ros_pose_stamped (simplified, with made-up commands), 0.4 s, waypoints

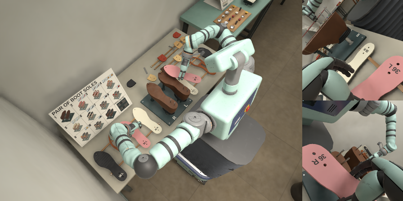R 355 -35 213, 0 -1 -100, -29 96 -1, 53, tips 13 5 105, 18 69 105, 3 73 105. L 360 389 68, 0 0 -100, -1 100 0, 65, tips 13 0 105, 18 -78 105, 4 -79 105. Base. Camera 32 600 1158, 32 -35 -88, -74 -67 -1
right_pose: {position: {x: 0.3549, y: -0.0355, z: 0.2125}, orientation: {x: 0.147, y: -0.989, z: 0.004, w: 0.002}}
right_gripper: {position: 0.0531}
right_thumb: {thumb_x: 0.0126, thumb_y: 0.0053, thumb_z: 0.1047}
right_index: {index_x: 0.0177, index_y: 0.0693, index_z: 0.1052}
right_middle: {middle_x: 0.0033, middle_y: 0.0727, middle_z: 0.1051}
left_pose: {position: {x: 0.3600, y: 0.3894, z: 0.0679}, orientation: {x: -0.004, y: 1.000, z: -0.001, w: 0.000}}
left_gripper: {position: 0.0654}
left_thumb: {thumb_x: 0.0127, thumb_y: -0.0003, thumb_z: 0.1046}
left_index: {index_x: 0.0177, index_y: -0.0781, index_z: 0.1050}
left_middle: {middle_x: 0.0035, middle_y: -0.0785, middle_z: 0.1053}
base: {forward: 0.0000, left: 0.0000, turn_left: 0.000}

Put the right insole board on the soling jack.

right_pose: {position: {x: 0.3668, y: 0.1232, z: 0.2300}, orientation: {x: 0.031, y: -1.000, z: -0.001, w: 0.000}}
right_gripper: {position: 0.0382}
right_thumb: {thumb_x: 0.0137, thumb_y: 0.0210, thumb_z: 0.1039}
right_index: {index_x: 0.0170, index_y: 0.0602, index_z: 0.1045}
right_middle: {middle_x: 0.0035, middle_y: 0.0667, middle_z: 0.1044}
left_pose: {position: {x: 0.3599, y: 0.3898, z: 0.0677}, orientation: {x: -0.004, y: 1.000, z: -0.001, w: 0.000}}
left_gripper: {position: 0.0656}
left_thumb: {thumb_x: 0.0129, thumb_y: -0.0002, thumb_z: 0.1046}
left_index: {index_x: 0.0177, index_y: -0.0782, index_z: 0.1050}
left_middle: {middle_x: 0.0035, middle_y: -0.0787, middle_z: 0.1053}
base: {forward: -0.0001, left: 0.0000, turn_left: 0.000}
